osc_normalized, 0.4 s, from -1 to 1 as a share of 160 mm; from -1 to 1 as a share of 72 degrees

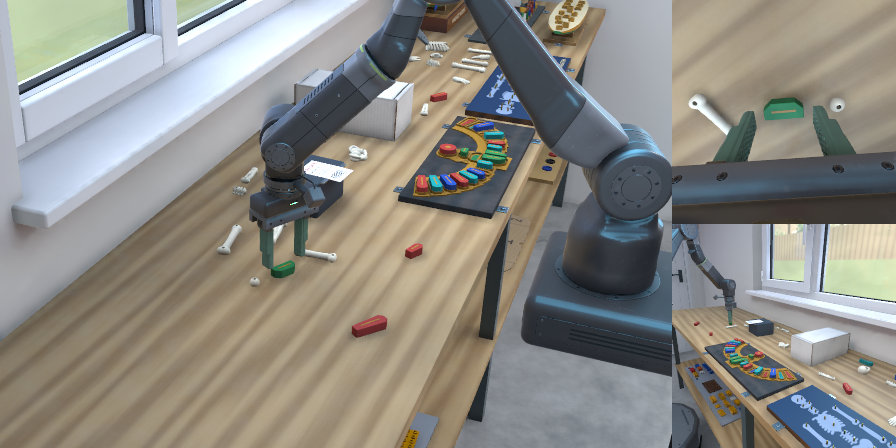R 582 109 38, 0 0 -100, 48 88 0, 58. Base. Camera 35 1392 833, 30 -83 -47, -94 -35 3

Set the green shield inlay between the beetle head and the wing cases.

[0.002, -0.003, -0.068, 0.000, 0.000, 0.000, -0.05, 0.000, 0.000, 0.000]
